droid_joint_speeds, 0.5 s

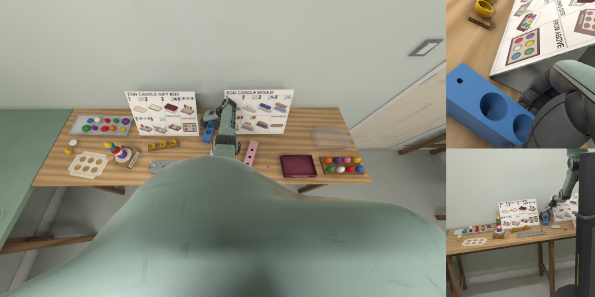R joints 18 38 38 38 -73 -90, 698 -70 830, 0 -1 -100, 47 88 -1, 48, tips 20 22 149, 27 89 150, 5 89 150, -17 89 145. Torso joints 755. Base. Camera 91 -15 1714, 43 -10 -90, -23 -97 0

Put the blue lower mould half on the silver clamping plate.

[0.00, -0.07, 0.28, -0.03, -0.17, 0.13, 0.71, 0.000, 0.000, 0.000, 0.000, 0.000, 0.000, 0.000, 0.000, 0.000, 0.000, 0.000, 0.000, 0.000, 0.000, 0.000, 0.000]
